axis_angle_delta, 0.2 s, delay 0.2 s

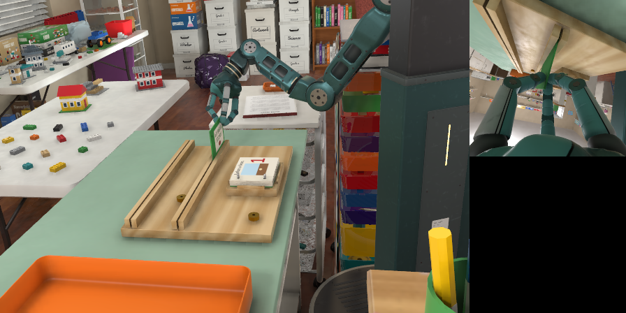R 261 441 876, -67 31 -67, -52 -85 13, 3, tips 0 -13 153, 6 4 153, -8 5 153. Base. Camera -1093 686 1340, 90 -18 -39, -23 -97 -8

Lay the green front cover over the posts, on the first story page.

position: 0.6 -0.3 0.6; rotation: 0.47 0.88 0.00 3.3; gripper: 0.0; thumb: 0.0 0.3 -0.1; index: -0.2 -0.1 -0.1; middle: 0.3 -0.2 -0.2
base: 0.0 0.0 0.0
